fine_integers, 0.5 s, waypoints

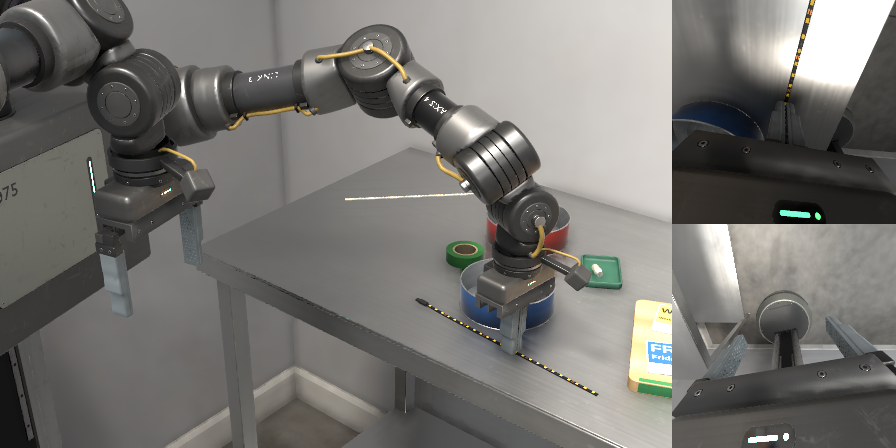R 378 -85 239, 0 0 -100, 0 -100 0, 110. L 657 291 12, 0 0 -100, -34 -94 0, 1. Camera 964 -729 719, -44 78 -44, 88 48 -3
37761,-8539,23900,31415,-5,-4,11000,65736,29136,1205,30941,-5433,-66,105

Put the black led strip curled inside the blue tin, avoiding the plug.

37753,-8552,23899,31415,-30,-5,11000,65810,29213,2534,30933,-5443,-57,279
